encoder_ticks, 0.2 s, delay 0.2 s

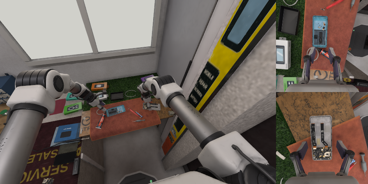R joints 87 -6 47 -23 -50 131, 648 -252 30, -10 -31 -94, -95 32 0, 86. L joints 104 -5 70 41 -36 -113, 654 124 119, 4 -37 -93, -99 -11 0, 40. Torso joints 746. Camera 136 -19 807, 65 -16 -74, -23 -97 0
3041,1979,2584,1784,1475,3544,86,3230,1994,2845,2511,1635,765,40,746

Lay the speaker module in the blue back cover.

3209,1954,2821,1796,1540,3575,86,3230,1993,2845,2511,1635,765,40,746
